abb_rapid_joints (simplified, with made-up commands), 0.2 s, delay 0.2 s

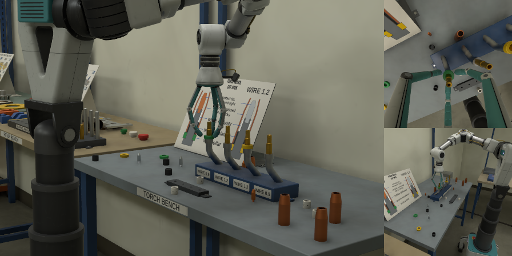R joints 108 25 -126 90 -72 64 31, 521 -61 143, -2 -2 -100, -91 -42 2, 40, tips 0 -26 199, 23 13 200, -23 13 200. Torso joints 433. Base. Camera -884 -1366 482, 70 69 -17, 70 -71 1
MoveAbsJ [107.6,24.6,-125.8,90.0,-72.3,64.1,31.2], v10, fine, tool0;
g_MoveTo 39.9;
Set_thumb [0.0,-26.3,199.3];
Set_index [22.9,13.4,199.5];
Set_middle [-22.6,13.2,199.7];
Set_torso [432.7];
Set_base [0.0,0.0,0.0];

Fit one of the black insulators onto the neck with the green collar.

MoveAbsJ [110.7,24.5,-123.5,86.1,-68.4,69.2,31.9], v150, fine, tool0;
g_MoveTo 30.0;
Set_thumb [0.0,-21.7,198.2];
Set_index [16.3,9.3,197.5];
Set_middle [-15.4,9.1,197.7];
